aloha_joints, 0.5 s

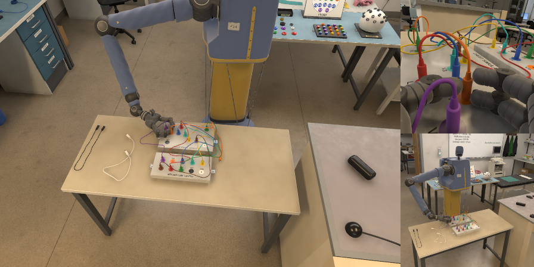R joints 60 81 -120 104 33 40 150, 572 -415 58, 50 86 -14, 87 -50 3, 10, tips 0 -17 159, 15 15 159, -15 15 159. Torso joints 726. Base. Camera 1591 -226 1249, -64 -1 -77, -1 100 0
[1.051, 1.421, -2.102, 1.808, 0.584, 0.691, 2.610, 0.07, 0.000, -0.017, 0.159, 0.015, 0.015, 0.159, -0.015, 0.015, 0.159, 0.726, 0.000, 0.000, 0.000]

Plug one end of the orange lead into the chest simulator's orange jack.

[1.061, 1.457, -2.093, 1.823, 0.558, 0.710, 2.605, 0.12, 0.000, -0.021, 0.159, 0.015, 0.018, 0.160, -0.015, 0.022, 0.160, 0.726, 0.000, 0.000, 0.000]
